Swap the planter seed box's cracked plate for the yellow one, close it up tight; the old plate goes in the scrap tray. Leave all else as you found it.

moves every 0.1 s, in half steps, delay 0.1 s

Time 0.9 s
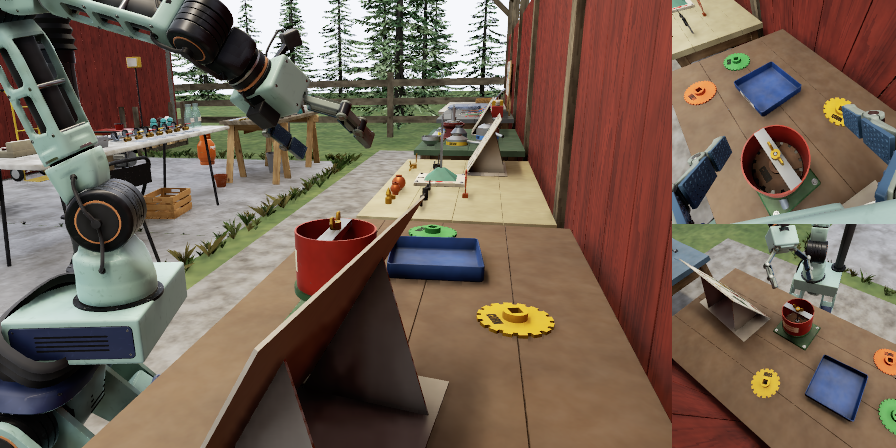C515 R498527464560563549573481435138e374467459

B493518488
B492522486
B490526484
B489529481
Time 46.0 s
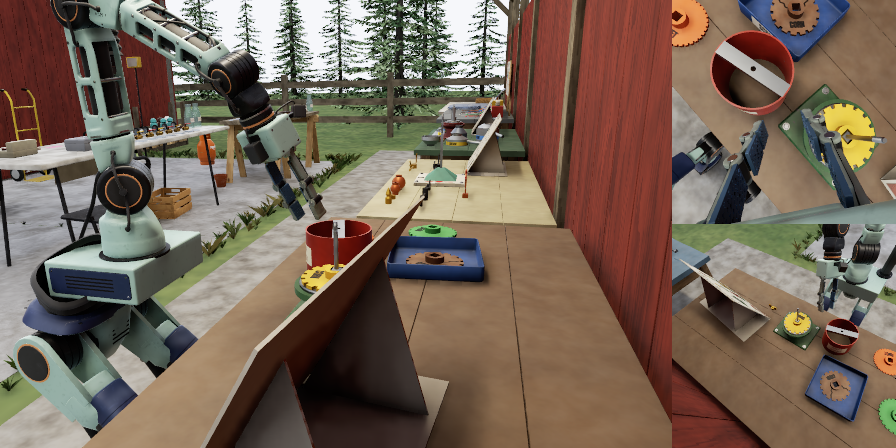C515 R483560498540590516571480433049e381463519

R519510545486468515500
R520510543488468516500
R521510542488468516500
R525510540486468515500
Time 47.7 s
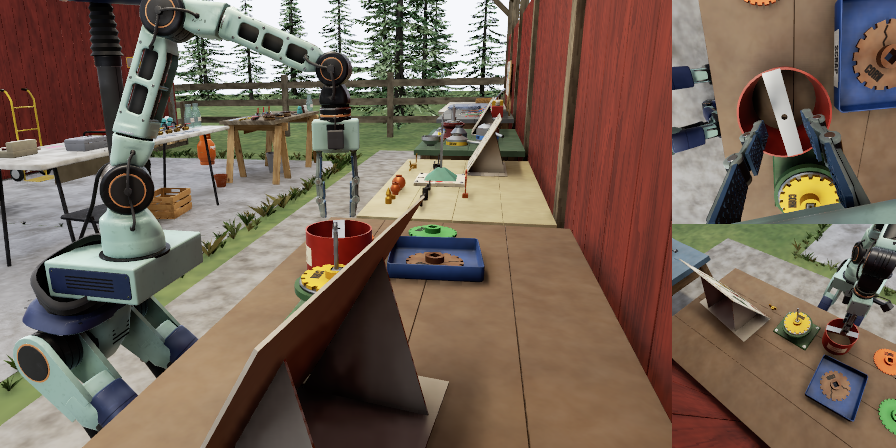C515 R499566522500600500600500498049e416468534

R500538500
R500540500
R500532500
R500522500
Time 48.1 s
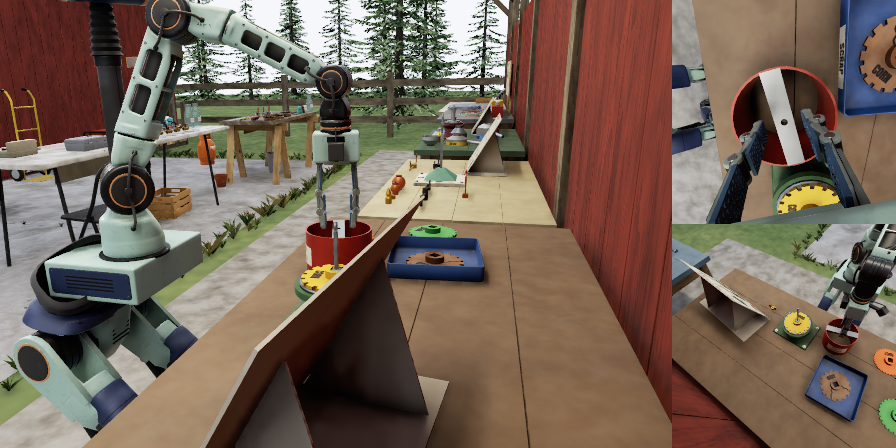C515 R499572522500600500600500499049e419469536

R500512500
hold
hold
R500500500501500498460
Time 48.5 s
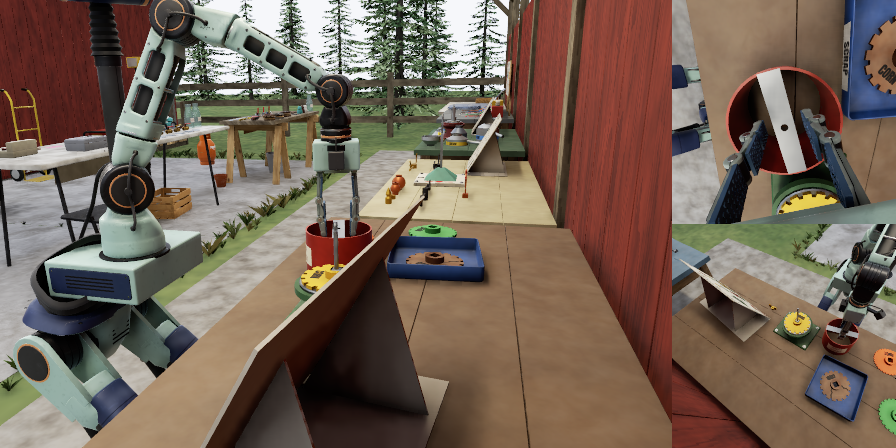C515 R499576522500600500600500499049e420469536

R500500500501500498460
R500498500500500500460
R500498500500500500462
R500500500
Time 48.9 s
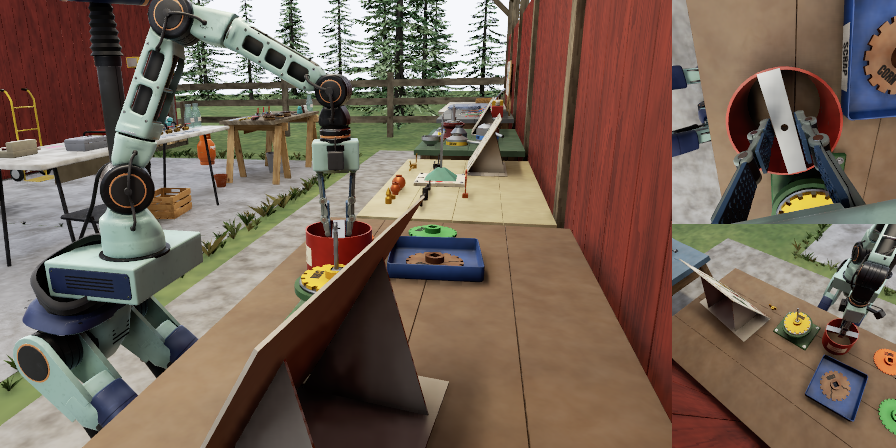C515 R499576522500600500600500499026e420469536

hold
hold
hold
R500480500
R500456500500502500500
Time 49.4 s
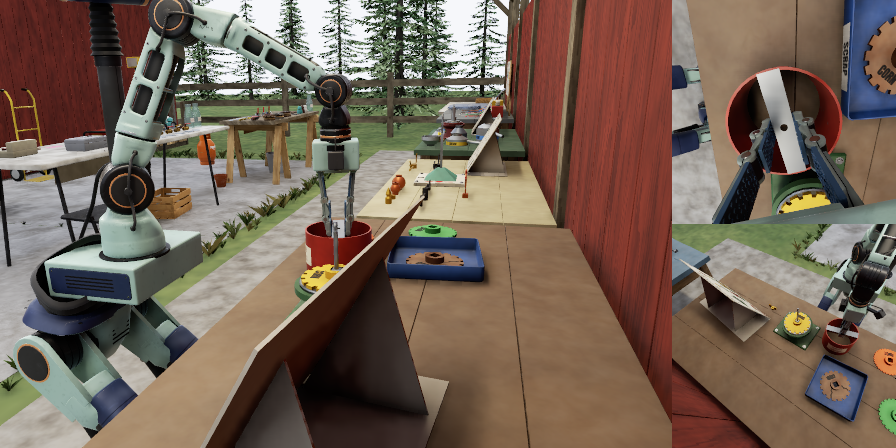C515 R499576522500600500600500499026e420469536

R500426497500504500500
R499406494500506500500
R499394489500508500500
R499394482500508500500
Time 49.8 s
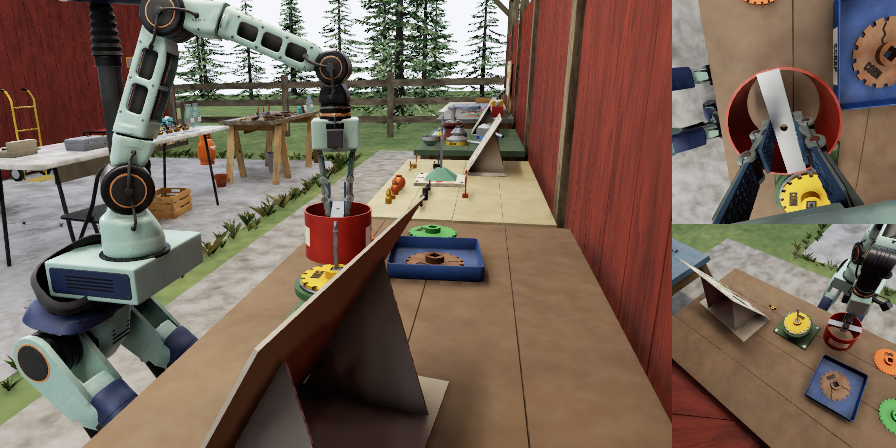C515 R499562521500600500600500496026e415467534

R499402469500508500500
R499408456500508500500
R498416438501508498500
R496428424498508499500
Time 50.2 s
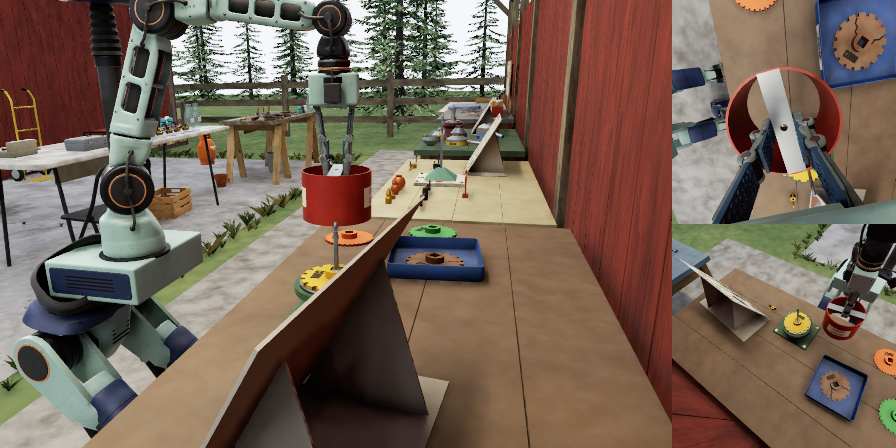C515 R499541515500600500599500490026e412466532

R497444412498508499500
R498458405500508500500
R496474398500508500500
R494488400498508499500
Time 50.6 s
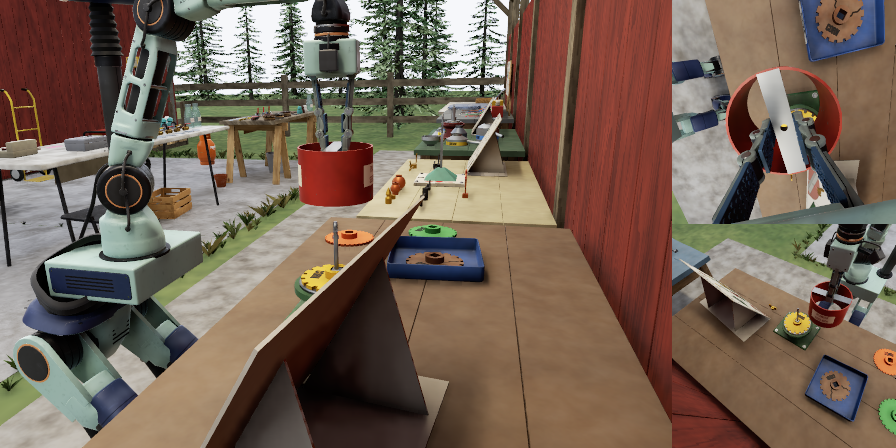C515 R498528496500600501599500484026e417467528

R496510401497508500500
R499534410497508500500
R499564433497508500500
R498582460498508499500e518508499
